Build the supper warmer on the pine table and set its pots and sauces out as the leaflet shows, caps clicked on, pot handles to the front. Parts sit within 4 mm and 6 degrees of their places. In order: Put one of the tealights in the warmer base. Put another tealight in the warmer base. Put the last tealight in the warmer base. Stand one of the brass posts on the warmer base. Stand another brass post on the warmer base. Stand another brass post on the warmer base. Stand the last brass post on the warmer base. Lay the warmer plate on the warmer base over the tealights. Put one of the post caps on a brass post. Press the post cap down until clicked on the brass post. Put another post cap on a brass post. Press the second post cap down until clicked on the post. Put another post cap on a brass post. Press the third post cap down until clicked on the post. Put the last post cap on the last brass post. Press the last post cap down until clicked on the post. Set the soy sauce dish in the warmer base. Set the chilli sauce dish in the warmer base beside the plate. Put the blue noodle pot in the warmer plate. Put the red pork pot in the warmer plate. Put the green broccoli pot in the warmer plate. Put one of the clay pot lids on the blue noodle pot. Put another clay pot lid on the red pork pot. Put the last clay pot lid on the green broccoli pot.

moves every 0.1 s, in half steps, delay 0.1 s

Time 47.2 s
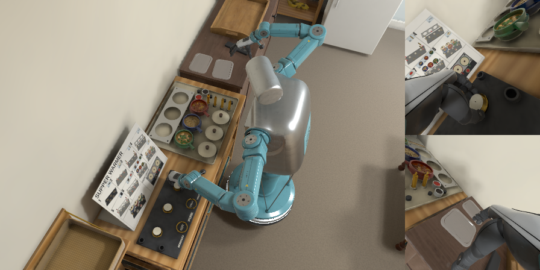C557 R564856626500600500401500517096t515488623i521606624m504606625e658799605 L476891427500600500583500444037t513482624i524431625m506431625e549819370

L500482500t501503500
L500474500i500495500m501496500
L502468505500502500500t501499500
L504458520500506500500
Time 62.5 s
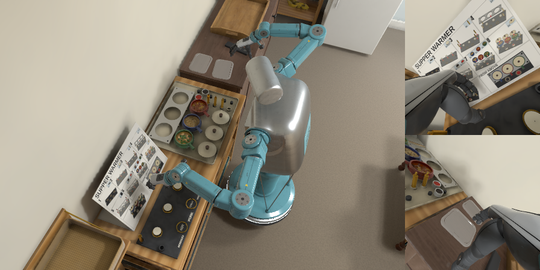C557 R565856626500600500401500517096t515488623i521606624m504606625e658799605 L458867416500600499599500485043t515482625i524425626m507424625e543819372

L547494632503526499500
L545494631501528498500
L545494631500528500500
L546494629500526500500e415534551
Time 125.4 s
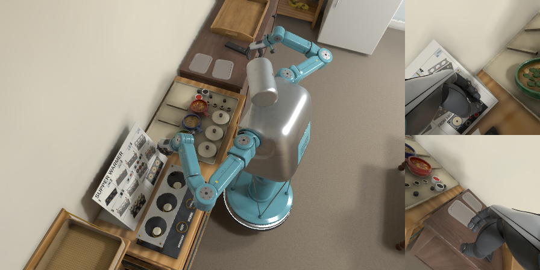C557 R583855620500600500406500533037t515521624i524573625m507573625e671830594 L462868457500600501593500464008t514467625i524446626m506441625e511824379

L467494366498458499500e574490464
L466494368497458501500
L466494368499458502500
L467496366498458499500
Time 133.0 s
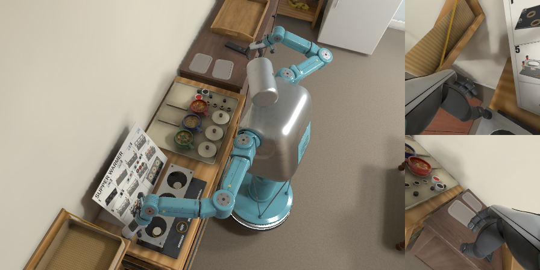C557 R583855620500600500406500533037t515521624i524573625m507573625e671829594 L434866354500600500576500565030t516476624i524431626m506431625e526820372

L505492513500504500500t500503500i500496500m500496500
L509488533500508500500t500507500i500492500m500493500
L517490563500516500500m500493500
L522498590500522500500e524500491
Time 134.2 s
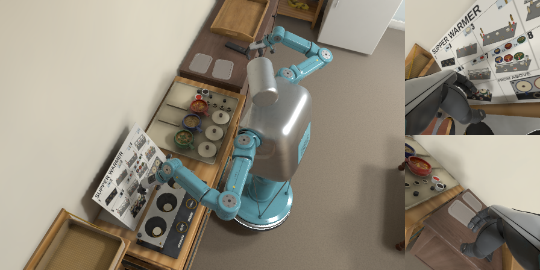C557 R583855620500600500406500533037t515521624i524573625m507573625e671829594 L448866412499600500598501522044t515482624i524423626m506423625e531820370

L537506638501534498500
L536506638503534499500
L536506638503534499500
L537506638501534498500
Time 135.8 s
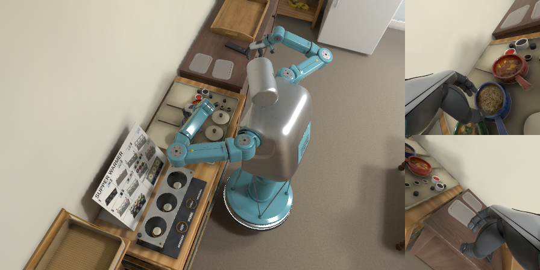C557 R583855620500600500406500533037t515521624i524573625m507573625e671829594 L495870519500600500573500432044t515482624i524423626m506423625e478832435

L597506604500532500500e514506628
L596504606501532498500e524504624
L596504606503534499500e534502617
L594506605503534499500e544502611
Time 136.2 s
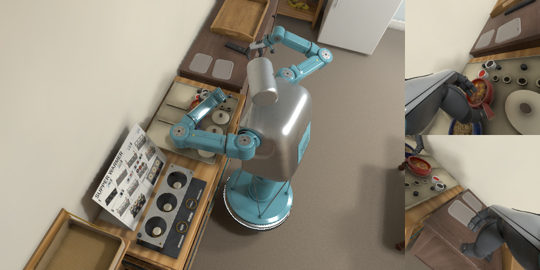C557 R583855620500600500406500533037t515521624i524573625m507573625e671829594 L515871541500600499555499417044t515482624i524423626m506423625e480833462

L595510604502534501500e551504603
L593518600502532501500e557502595
L579534587501528498500e552502577
L560546570501522498500e543512555
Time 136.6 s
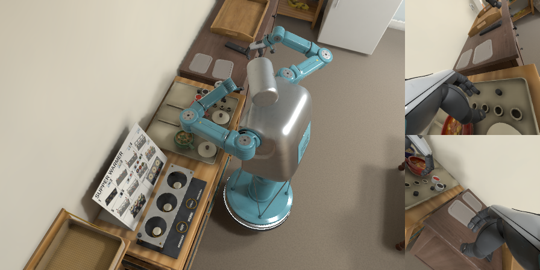C557 R583855620500600500406500533037t515521624i524573625m507573625e671829594 L534874562499600499534500406044t515482624i524423626m506423625e491833484

L536550541503512499500e528522530
L516544518
L502526505
L499510502
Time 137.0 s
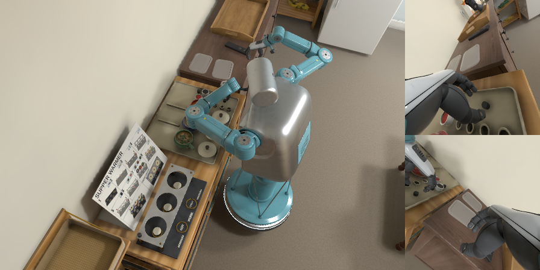C557 R583855620500600500406500533037t515521624i524573625m507573625e671830594 L541884570500600500527500404044t515482624i524423626m506423625e497836493

hold
hold
L498500499
L498502499t500494500i500506500m500505500
L498508499
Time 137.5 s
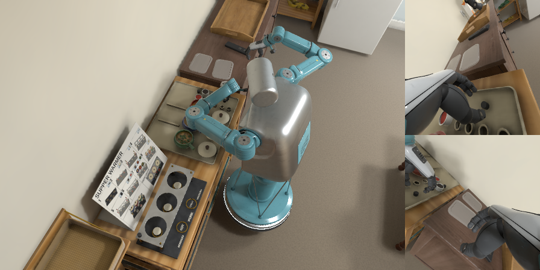C557 R583855620500600500406500533037t515521624i524573625m507573625e671830594 L541884570500600500527500404044t515482624i524423626m506423625e497837492

L500516500i500506500m500505500
L500526500t500496500i500506500m500505500
L500532500t500496500i500506500m500505500
L500534500i500506500m500505500e508538493
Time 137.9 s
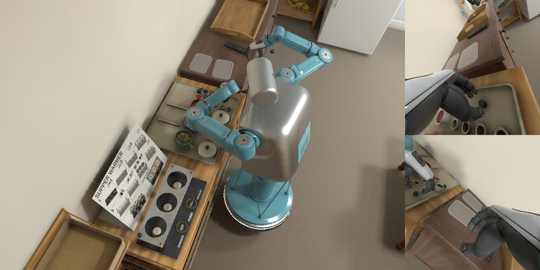C557 R583855620500600500406500533037t515521624i524573625m507573625e671830594 L541888570500600500527500404031t516476624i524431626m506430625e498839492

L500530500t499496500i500506500m500505500e508542493
L500522500t499496500i500506500m500505500e505528494
L500512500t500496500i500506500m500505500
Lt500496500i500506500m500506500
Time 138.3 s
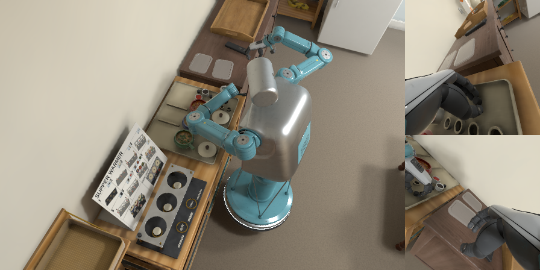C557 R583855620500600500406500533037t515521624i524573625m507573625e671829594 L541893570500600500527500404021t515472624i524438626m506435626e499846491

Lt500496500i500506500m500506500
Lt500498500i500503500m500506500
Lt500501500i500501499m500506500
Lm500503500
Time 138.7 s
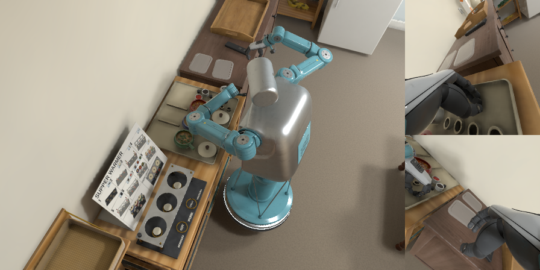C557 R583855620500600500406500533037t515521624i524573625m507573625e671829594 L541894570500600500527500404013t515470625i524443626m506442626e499846491

Lt501492498i499506498m500502498
Lt501486496i499508498m500502497
Lt501489497i499506499m500501498
Lt501489497i499506498m500503498
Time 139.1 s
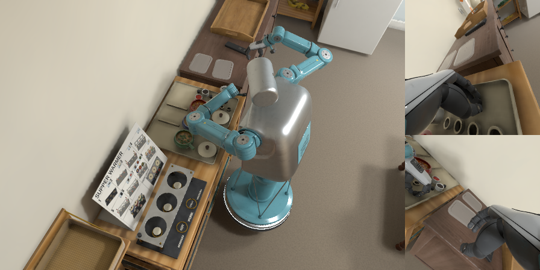C557 R583855620500600500406500533037t515521624i524573625m507573625e671829594 L541894570500600500527500404010t515469624i525444626m506443625e499846491

Li498507498m500504499
hold
Lt502489497
L500498500m499505498
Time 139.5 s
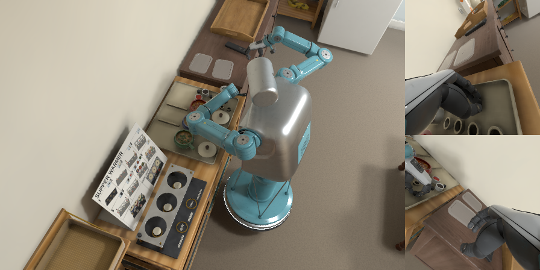C557 R583855620500600500406500533037t515521624i524573625m507573625e671829594 L541894570500600500527500404010t514469624i525444626m507443625e499846491

L498484499i498508497
L497464497t502488497
L485440484500494500500
L471426467500486500500
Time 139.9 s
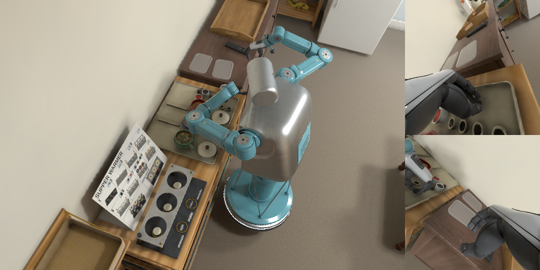C557 R583855620500600500406500533037t515521624i524573625m507573625e671829594 L541889569500600500528500404010t514469624i525445626m506444625e498844491

L445430442500474500500t502487497i498508497
L427442420500466500500t503486496m500505498e450470442
L414460405497460501500i497509497e446476426
L408476398497460501500e450486413
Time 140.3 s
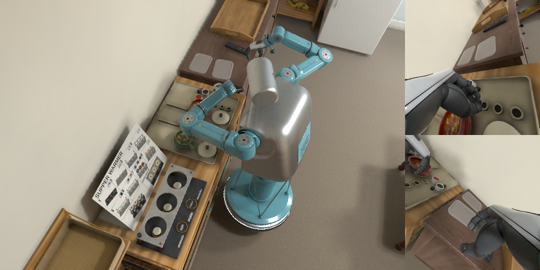C557 R583855620500600500406500533037t515521624i524573625m507573625e671829594 L529875556500600501546501411009t515468624i525445626m506444625e491838483

L407486395498460499500t502486496e454496404
L406492395498458499500e462498396
L405496396497458501500e468498393
L405496396497460501500e477496388
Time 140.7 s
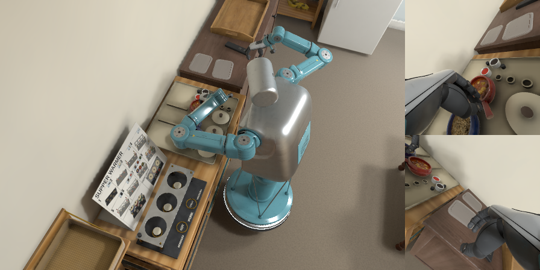C557 R583855620500600500406500533037t515521624i524573625m507573625e671829594 L510872535500600501569500428010t515468624i524444626m506444625e481837463

L406496395498460499500e487496386
L406496395498460499500e495492383
L407496395499460502500e505490385
L409496396499460502500e514488388
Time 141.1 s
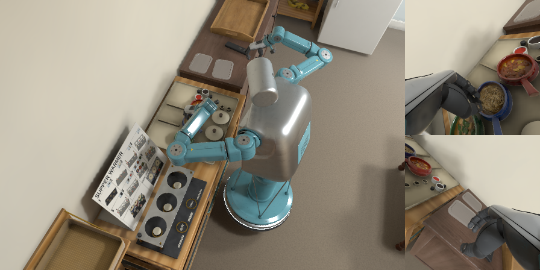C557 R583855620500600500406500533037t515521624i524573625m507573625e671829594 L490871513500600501587500450010t515468624i524444626m506444625e478836439

L413496393498458499500
L417494389498458499500
L424494383499458502500
L435494379499458502500
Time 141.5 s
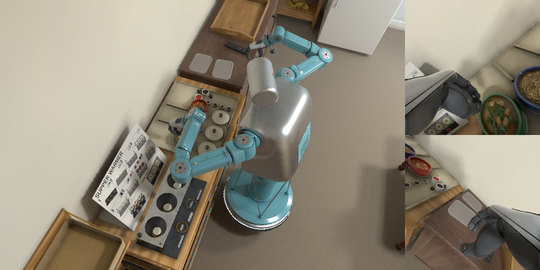C557 R583855620500600500406500533037t515521624i524573625m507573625e671829594 L473870490500600501598500478010t515468624i524444626m506444625e483833415

L446494374498458499500
L455494369498456499500
L465494367499456502500
L474494365499458502500
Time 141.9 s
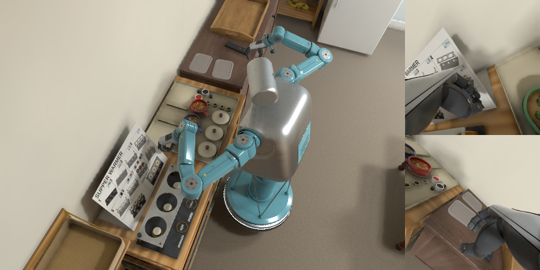C557 R583855620500600500406500533037t515521624i524573625m507573625e671829594 L463869467500600500600500505010t515468624i524444626m506444625e494830395

L486494364500460500500
L494494361498460499500
L500494361498460499500t500487496i498511495m500504498e591470441
L500494361500460500500
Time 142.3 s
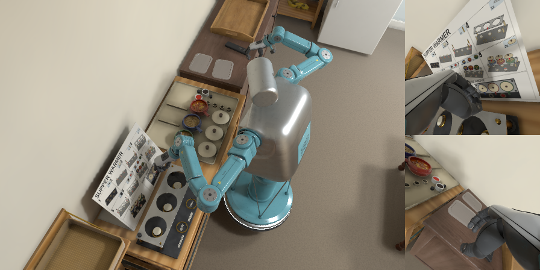C557 R583855620500600500406500533037t515521624i524573625m507573625e671829594 L460868434500600500593500537010t515468624i524444626m506444625e512823379

L502496362500460500500
L502496362498460499500
L502494362497460501500t503486496i497508497
L502494362499460502500e561488487
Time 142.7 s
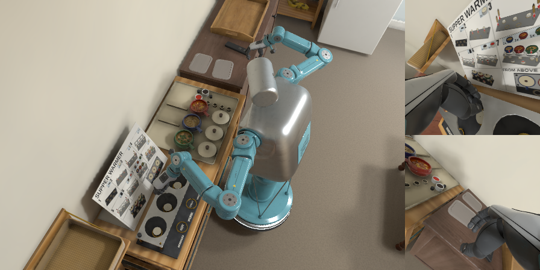C557 R583855620500600500406500533037t515521624i524573625m507573625e671829594 L460867406500600501578499562009t514469624i524446625m506444625e531818370

L502494362500460500500e551492490
L502494362500460500500e537492495
L502496362498460499500e526496497
L501494364497460501500
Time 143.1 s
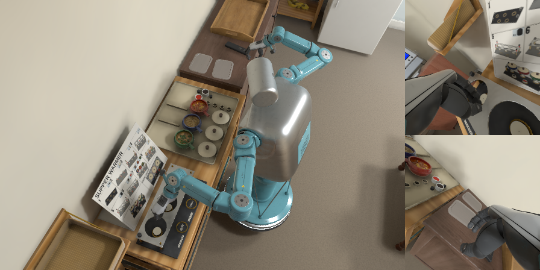C557 R583855620500600500406500533037t515521624i524573625m507573625e671829594 L461866377500600501557499582010t514469624i523445626m506444625e542815368

L502498377497464501500
L501504397497470501500
L500512429498482499500
L499520460498490499500
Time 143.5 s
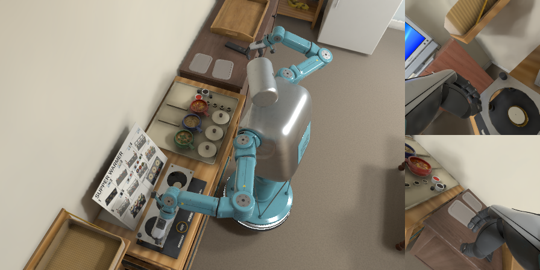C557 R583855620500600500406500533037t515521624i524573625m507573625e671829594 L462866353500600501536499593010t514469624i523445626m506444625e544815368

L499516482
hold
L500500500499500502500
L499500502
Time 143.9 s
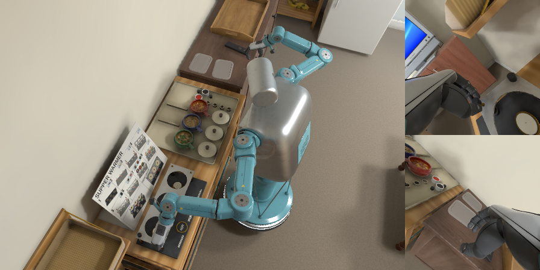C557 R583855620500600500406500533037t515521624i524573625m507573625e671829594 L462868349500600500533500594010t514469624i523445626m506444625e543815368

hold
hold
L497502501
L497506503i498510496m500503499
L497508501
